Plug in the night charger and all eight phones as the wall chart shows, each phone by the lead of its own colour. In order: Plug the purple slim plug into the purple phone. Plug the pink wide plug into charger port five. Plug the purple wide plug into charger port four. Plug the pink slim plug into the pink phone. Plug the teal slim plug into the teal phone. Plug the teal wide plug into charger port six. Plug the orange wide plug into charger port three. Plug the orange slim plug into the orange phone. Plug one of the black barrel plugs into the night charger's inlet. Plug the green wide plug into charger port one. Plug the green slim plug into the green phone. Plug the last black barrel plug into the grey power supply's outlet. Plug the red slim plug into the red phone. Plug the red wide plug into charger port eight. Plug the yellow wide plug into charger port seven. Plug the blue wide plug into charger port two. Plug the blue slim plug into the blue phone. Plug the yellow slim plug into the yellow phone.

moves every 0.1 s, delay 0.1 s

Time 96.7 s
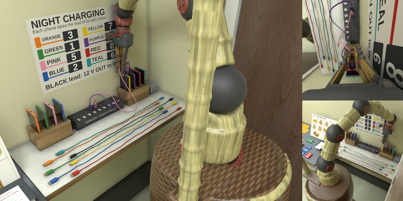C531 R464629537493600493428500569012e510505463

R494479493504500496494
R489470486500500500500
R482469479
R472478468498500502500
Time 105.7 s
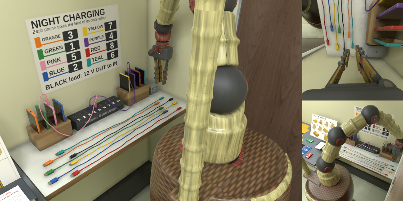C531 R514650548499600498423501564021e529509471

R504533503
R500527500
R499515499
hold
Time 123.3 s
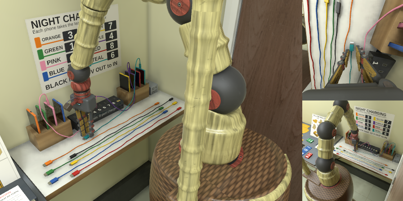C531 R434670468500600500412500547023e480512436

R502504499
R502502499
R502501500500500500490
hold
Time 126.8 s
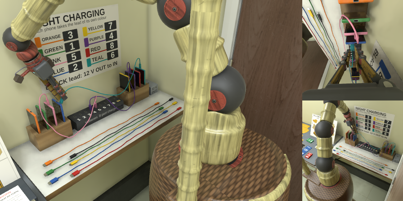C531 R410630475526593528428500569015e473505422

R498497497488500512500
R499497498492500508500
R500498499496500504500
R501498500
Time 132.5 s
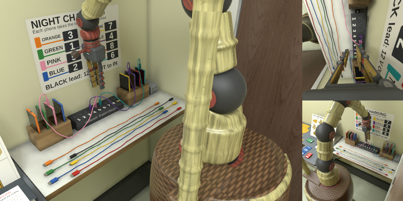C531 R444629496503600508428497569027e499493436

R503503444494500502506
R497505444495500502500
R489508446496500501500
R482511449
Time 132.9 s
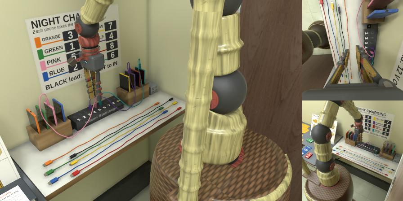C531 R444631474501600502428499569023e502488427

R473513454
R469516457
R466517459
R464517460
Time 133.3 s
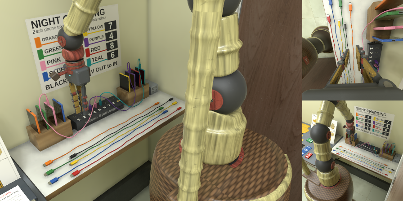C531 R433637456501600501428500569023e496489420

R464516461
R464517462
R468521465
R472526470499501502500
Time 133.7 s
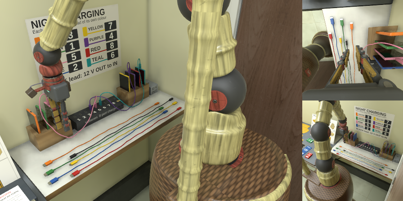C531 R419644440502600501428500569023e485495415

R482532480
R490536489499500501500
R497534496
R500528499
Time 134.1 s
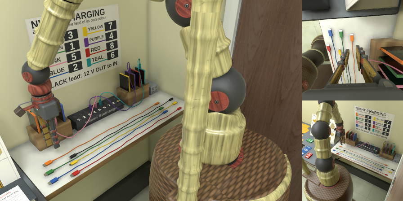C531 R412657433501600500428501570023e474504413

R501515500
hold
hold
hold
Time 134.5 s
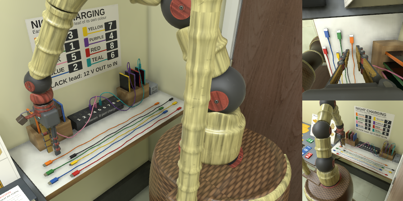C531 R411663433501600500428501570023e470509414

hold
R497504495
R493510490500500501500
R492513488
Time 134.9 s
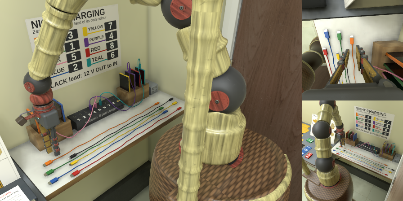C531 R411664432501600500428500570023e470509414

R494511492500501501500
R498509496
R501508499
R502508500
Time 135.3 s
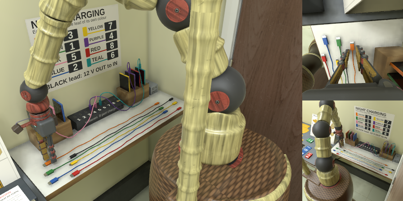C531 R408670429500600500429500570023e466513413

R501506500
hold
R500501500500500500490
hold
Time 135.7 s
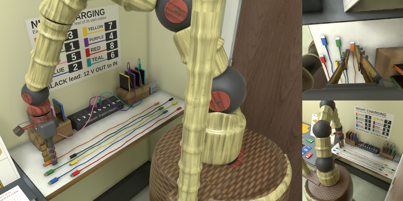C531 R408672429500600500429500570023e465515413

hold
Re493500501
hold
hold
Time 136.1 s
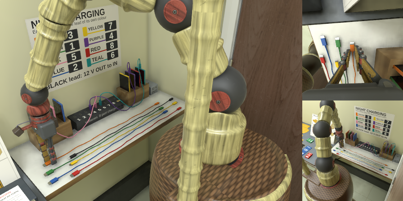C531 R408672429500600500429500570015e464515413

hold
hold
R505486503
R509471508
R513455514
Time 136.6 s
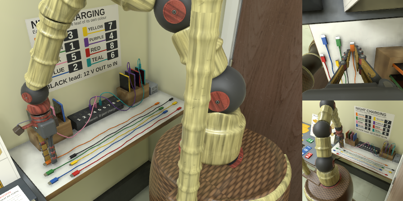C531 R409669430500600500429500570014e465514414

R517450518
R520452526502500498500
R522459534505499495500
R523467541507499493500
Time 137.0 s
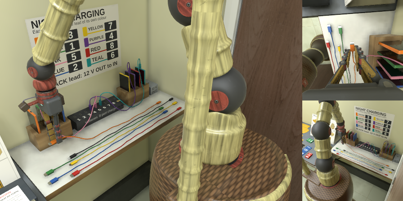C531 R415651438501600502429499570014e477501415

R524472545507500492500
R525474547507500492500
R524475549508500492500
R517478548510500491500
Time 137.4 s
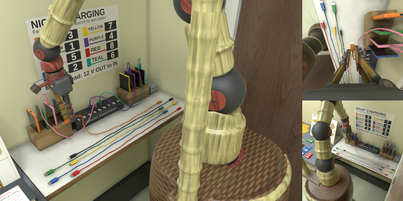C531 R425640456510599510428500570014e484496418

R505481546511500490500
R488488541513499488500
R475495535514499487500
R469500523512500488500
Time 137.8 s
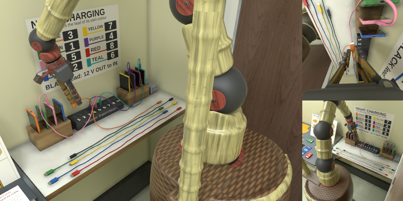C531 R424634474524594525428500569014e481498422

R471500513510500491500
R480498502
R489495495
R496492493
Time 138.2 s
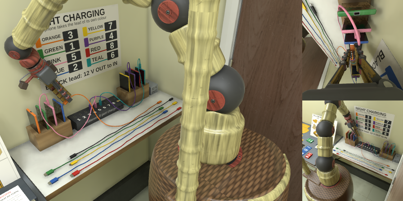C531 R413634478534588534428500569014e469508423

R497490494
R496490496499500502500
R496490496496500504500
R496491496492500508500
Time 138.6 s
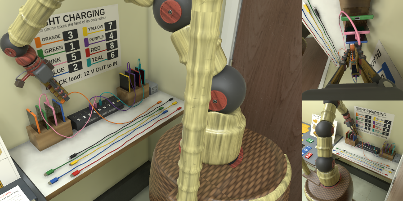C531 R412631476532589534428500569015e469507421

R497492496489500511500
R498494496487500512500
R498496497487500512500
R499498498492500509500
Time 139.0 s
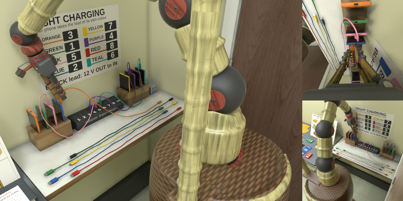C531 R410629474519596520428500569015e475502423

hold
R500498499499500501500
R501498501499500500493
R507498508500501500500
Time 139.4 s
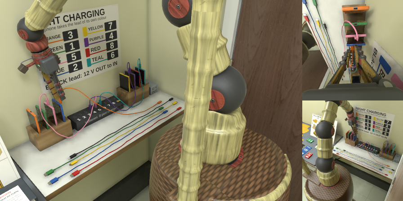C531 R410629474514598515428500569015e478500425

R514498517
R522498528502500500500
R527499536503500500500
R529501541504500499500
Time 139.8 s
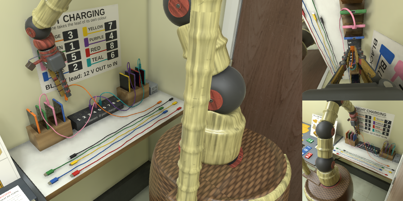C531 R415629482514598516428499569014e480500427

R528504540505500499500
R522515532
R516526522503500500500
R509535512
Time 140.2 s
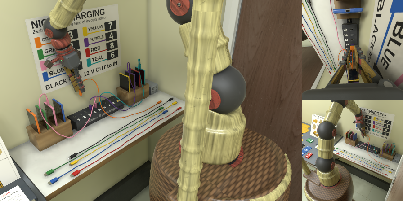C531 R425633496514597520428496570014e483501434

R504538504
R502533500
R501524499
R501512499
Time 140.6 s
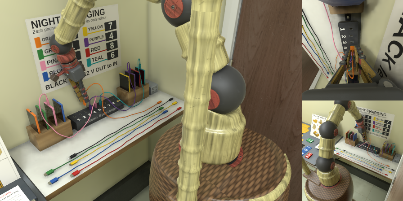C531 R426648499515597521428496569014e479508438

hold
hold
hold
hold
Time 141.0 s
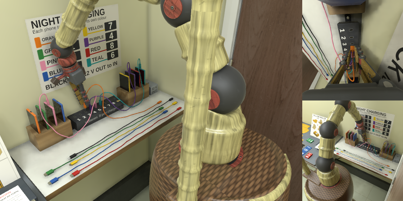C531 R426650498514597522428495569014e478510439

R500502499503500497500
R499506498505500494500
R499508497505500495500
R501507498
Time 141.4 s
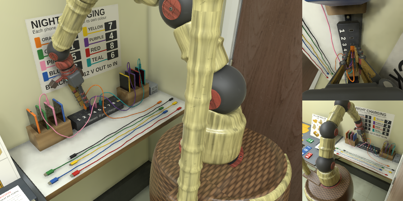C531 R425652498519595525428496569014e476512438

R503506499
R503506500
R502507500
R502508500
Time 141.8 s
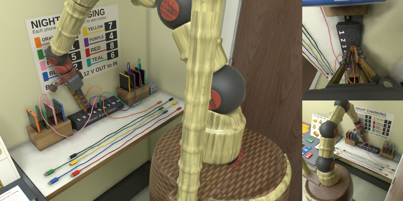C531 R425655498519594527428495569014e474514438

R502508500
hold
hold
hold
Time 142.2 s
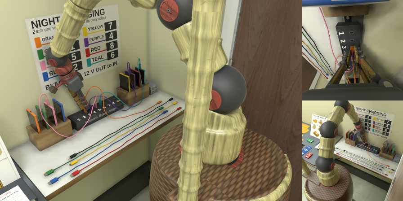C531 R425656498520594527428496569014e473515438

R502505500
R502506500500500500515
R502504500500500500506
R501501500500500500510
R501500500
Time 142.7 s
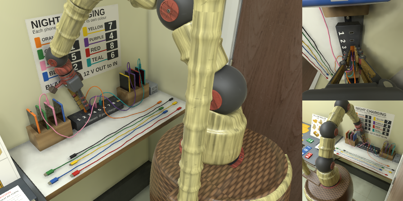C531 R425656498520594527428496569014e473516439

hold
hold
R503494499
R503483500
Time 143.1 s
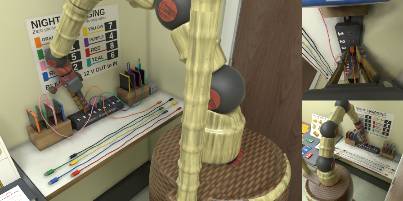C531 R425657498520594527428496569024e473516438

R503469502
R503455503
R507448503499500500496
R516449502497500501500
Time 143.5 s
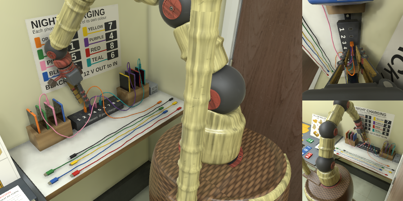C531 R426646498520594527428495569024e477509436

R529457499495500503500
R543474496493500505506
R551488494491500507500
R555498493489500507500
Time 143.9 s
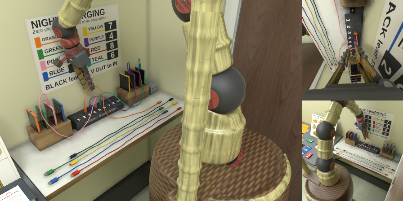C531 R436630498515596522428496569020e491496433

R555500495489500507500
R555501499489500507500
R555503505489500507500
R553505513492499505500
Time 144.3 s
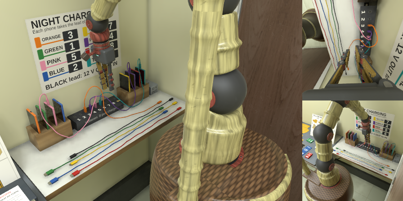C531 R458630496505600507428498569020e506489434

R550508521496498502500
R546510528499497500500
R542512533500497499500
R539513536501497499500
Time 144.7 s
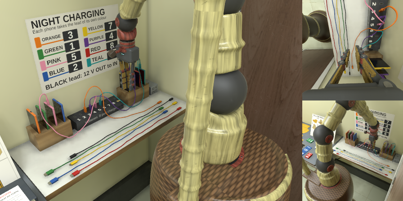C531 R478633504499600500426500567020e516489440

R538513538501497499500
R537513538501497499500
R537512539501497499500
R537513539501497499500
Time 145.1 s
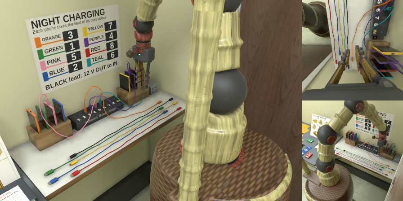C531 R493639519499600499423500564020e521494451

R536514538
R533518534501498499500
R528523528501497499500
R518530518
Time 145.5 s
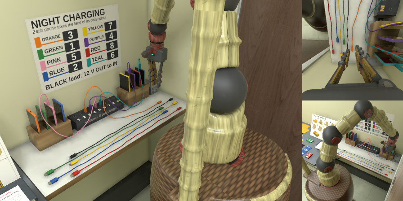C531 R507646534499600499421500562020e526502463

R509535509
R503533502
R500526500502500499500
R499513499
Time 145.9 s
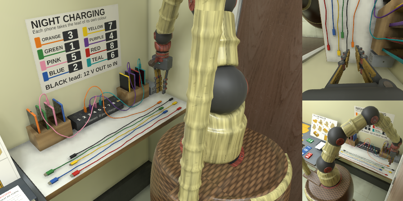C531 R513659540500600498420501560020e528512472

R499504498
hold
hold
hold
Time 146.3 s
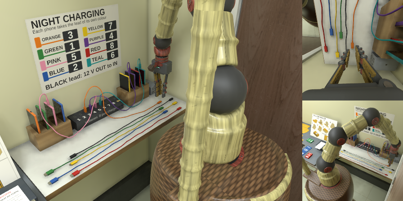C531 R513663540500600500420500560020e527514473

hold
R499498498
R498498497
hold
R500498498
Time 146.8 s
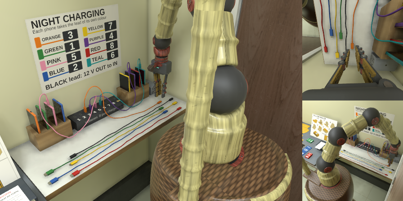C531 R512663540500600500420500560020e527514473

hold
hold
R495504494500501500500
R491509489500502500500
R490512486
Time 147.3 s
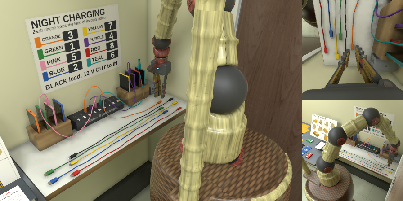C531 R511664538500600500421500561020e526514473

R492510490500501501500
R496510494
R499509497
R500508499
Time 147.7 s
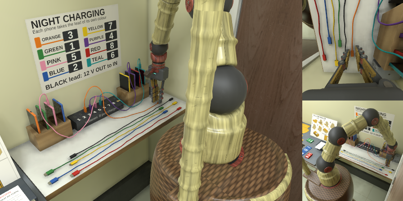C531 R509670535500600500422500562020e524516473

R500506499
R500503499
hold
hold
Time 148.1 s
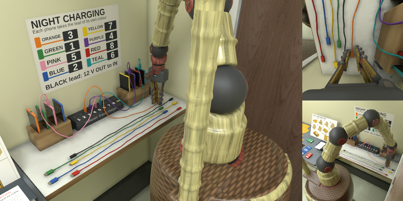C531 R509672535500600500422500562020e524518475

R500501498500500500490
hold
hold
hold
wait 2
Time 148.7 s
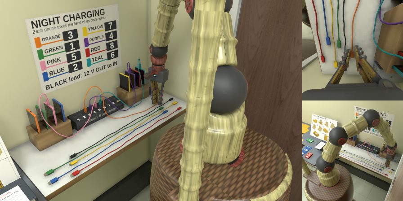C531 R509672535500600500422500562012e524518475

hold
hold
R496485495
R492470491
R487454487
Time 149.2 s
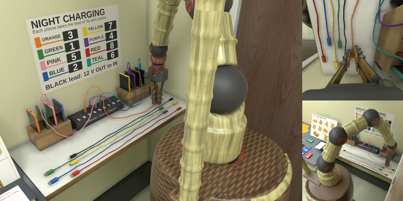C531 R508669534500600499422500562011e524517474

R483449482
R474451479497501502500
R467458477494503504500
R460467474492504506500
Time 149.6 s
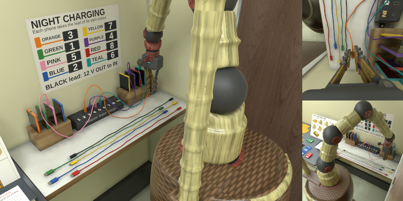C531 R499650527498600498422500563011e522504463

R456471473492504507500
R454473472491504508500
R453473475491504508500
R453478486490503509500
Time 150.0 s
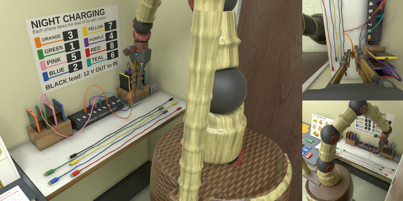C531 R482639517489599488426500567011e519498456

R453483501489502511500
R457491518488501512500
R464497529488501512500
R476500536489500511500
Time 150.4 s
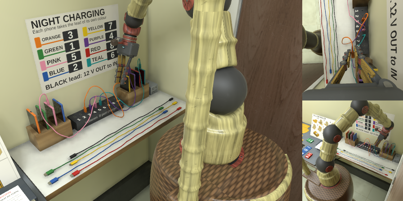C531 R464634519476594474428500569011e514502460

R487499537491500509500
R501498530495500506500
R510497520
R512495511
